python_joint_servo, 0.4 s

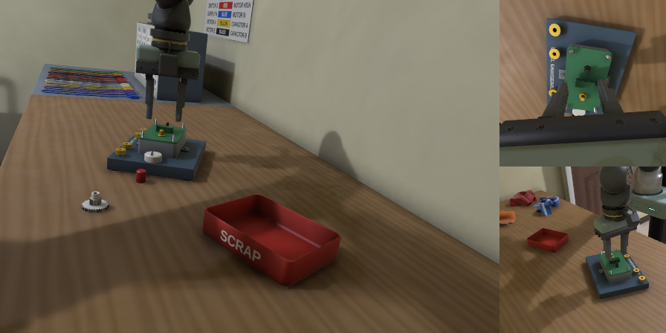R joints -41 54 -20 60 18 68 123, 614 350 91, 0 0 -100, 98 -19 0, 44. Torso joints 451. Camera 449 -385 256, 42 85 -32, 91 -40 14
arm.servo_j([-0.718, 0.949, -0.353, 1.047, 0.311, 1.193, 2.149])
arm.gripper.move(0.044)
torso.move(0.451)

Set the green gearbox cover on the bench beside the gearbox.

arm.servo_j([-0.729, 0.960, -0.396, 1.047, 0.351, 1.195, 2.347])
